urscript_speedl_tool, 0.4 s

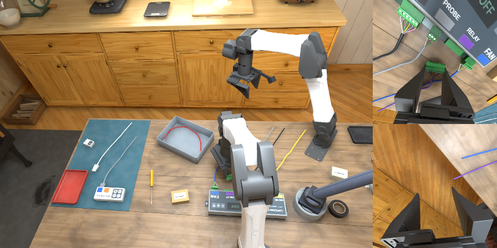R 232 764 819, 4 100 -1, -63 2 -78, 75. L 100 842 455, -6 100 -1, -93 -6 -36, 40. Camera 880, -6 76 65, 100 8 0

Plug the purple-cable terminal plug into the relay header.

speedl(in_tool([0.000, 0.000, 0.000, 0.00, 0.00, 0.00]), a=5) # right
rq_move(0) # right
speedl(in_tool([0.018, 0.023, 0.012, 0.13, 0.06, 0.96]), a=5) # left
rq_move(153) # left
